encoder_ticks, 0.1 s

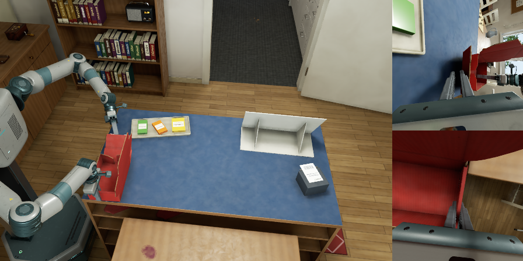R joints 90 33 -105 112 -96 74 -102, 541 -121 26, 0 3 -100, 3 -100 -3, 9. L joints 51 72 -73 118 -72 27 -135, 543 230 63, 35 -76 -55, 22 -50 84, 16. Torso joints 726. Base. Camera 1117 -955 1429, -7 69 -72, 99 11 1
3069,2422,854,3320,959,2893,883,9,2631,2872,1218,3390,1227,2360,506,16,726,0,0,2048

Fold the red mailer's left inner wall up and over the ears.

3072,2410,847,3317,955,2905,894,7,2665,2841,1225,3379,1292,2440,435,42,726,0,0,2048
